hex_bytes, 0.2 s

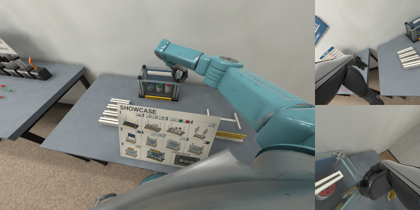R 130 425 535, 0 100 0, 99 0 10, 20, tips 15 29 124, 24 64 125, 7 64 125. L -479 177 141, 0 100 0, 34 0 -94, 96, tips 15 12 123, 21 -106 124, 4 -106 125. Base. Head -20 52. Camera 1389, 0 79 62, 100 0 0

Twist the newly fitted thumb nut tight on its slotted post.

80480080A7FD800799F147E278082E80183C8107FD82F812800800800800800800000800800800800800800800800800800800800800800
